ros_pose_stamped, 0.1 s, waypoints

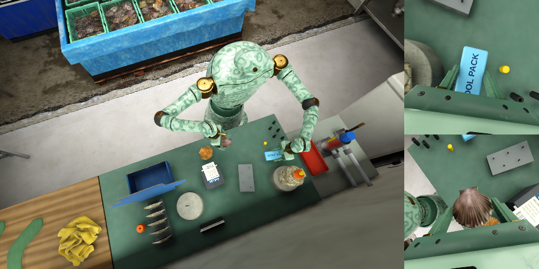R 449 -241 168, 18 41 -89, 91 -42 -1, 88. L 610 51 47, -10 -41 -91, -98 22 1, 56. Base. Camera 746 -447 1225, -34 9 -94, 33 94 -3
right_pose: {position: {x: 0.4486, y: -0.2411, z: 0.1680}, orientation: {x: -0.820, y: -0.525, z: -0.191, w: 0.127}}
right_gripper: {position: 0.0883}
left_pose: {position: {x: 0.6096, y: 0.0508, z: 0.0475}, orientation: {x: 0.612, y: -0.762, z: 0.130, w: 0.169}}
left_gripper: {position: 0.0556}
base: {forward: 0.0000, left: 0.0000, turn_left: 0.000}

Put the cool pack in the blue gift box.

right_pose: {position: {x: 0.4479, y: -0.2404, z: 0.1686}, orientation: {x: -0.820, y: -0.525, z: -0.191, w: 0.127}}
right_gripper: {position: 0.0830}
left_pose: {position: {x: 0.5925, y: 0.0412, z: 0.0831}, orientation: {x: 0.704, y: -0.679, z: 0.146, w: 0.149}}
left_gripper: {position: 0.0497}
base: {forward: 0.0003, left: -0.0005, turn_left: 0.000}
